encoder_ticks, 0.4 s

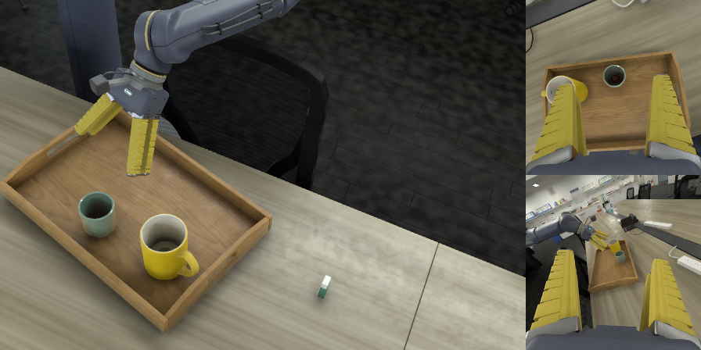R joints 42 59 -60 129 48 -15 -130, 525 -111 353, 52 84 -15, 73 -52 -43, 110. L joints 53 53 -63 103 -138 63 -3, 668 272 196, 52 -34 -79, -55 -84 0, 110. Camera 1380 569 1097, -62 -2 -78, -13 99 8
2525,2721,1364,3521,2594,1873,570,110,2645,2648,1336,3222,480,2767,2019,110

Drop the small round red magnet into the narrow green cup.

done
